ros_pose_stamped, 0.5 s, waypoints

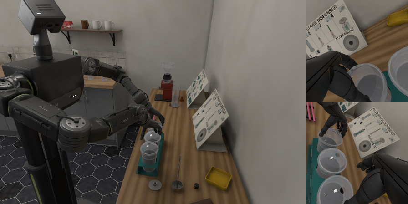R 483 160 225, -6 2 -100, 50 87 -1, 81, tips 13 -12 103, 18 87 105, 3 91 105, -11 91 102, -23 88 86. L 440 362 159, 7 -11 -99, -87 -50 -1, 76, tips 13 6 105, 18 -83 105, 3 -84 105, -11 -79 102, -23 -78 90. Base. Camera 786 -600 808, -32 84 -43, 93 37 2
right_pose: {position: {x: 0.4829, y: 0.1597, z: 0.2249}, orientation: {x: -0.259, y: -0.965, z: -0.003, w: 0.031}}
right_gripper: {position: 0.0806}
right_thumb: {thumb_x: 0.0127, thumb_y: -0.0119, thumb_z: 0.1028}
right_index: {index_x: 0.0178, index_y: 0.0866, index_z: 0.1050}
right_middle: {middle_x: 0.0032, middle_y: 0.0910, middle_z: 0.1048}
right_ring: {ring_x: -0.0108, ring_y: 0.0907, ring_z: 0.1020}
right_little: {little_x: -0.0231, little_y: 0.0878, little_z: 0.0858}
left_pose: {position: {x: 0.4400, y: 0.3616, z: 0.1589}, orientation: {x: 0.863, y: -0.501, z: 0.057, w: 0.029}}
left_gripper: {position: 0.0763}
left_thumb: {thumb_x: 0.0125, thumb_y: 0.0057, thumb_z: 0.1047}
left_index: {index_x: 0.0178, index_y: -0.0828, index_z: 0.1049}
left_middle: {middle_x: 0.0032, middle_y: -0.0838, middle_z: 0.1051}
left_ring: {ring_x: -0.0107, ring_y: -0.0787, ring_z: 0.1016}
left_little: {little_x: -0.0226, little_y: -0.0782, little_z: 0.0905}
base: {forward: 0.0000, left: 0.0000, turn_left: 0.000}

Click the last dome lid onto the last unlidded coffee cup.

right_pose: {position: {x: 0.4833, y: 0.1603, z: 0.2247}, orientation: {x: -0.259, y: -0.965, z: -0.003, w: 0.031}}
right_thumb: {thumb_x: 0.0124, thumb_y: -0.0123, thumb_z: 0.1020}
right_index: {index_x: 0.0179, index_y: 0.0895, index_z: 0.1040}
right_middle: {middle_x: 0.0030, middle_y: 0.0902, middle_z: 0.1046}
right_ring: {ring_x: -0.0107, ring_y: 0.0909, ring_z: 0.1019}
right_little: {little_x: -0.0233, little_y: 0.0891, little_z: 0.0849}
left_pose: {position: {x: 0.4402, y: 0.3617, z: 0.1600}, orientation: {x: 0.863, y: -0.501, z: 0.058, w: 0.029}}
left_gripper: {position: 0.0619}
left_thumb: {thumb_x: 0.0130, thumb_y: -0.0108, thumb_z: 0.1072}
left_index: {index_x: 0.0175, index_y: -0.0717, index_z: 0.1065}
left_middle: {middle_x: 0.0034, middle_y: -0.0812, middle_z: 0.1062}
left_ring: {ring_x: -0.0102, ring_y: -0.0769, ring_z: 0.1019}
left_little: {little_x: -0.0229, little_y: -0.0796, little_z: 0.0905}
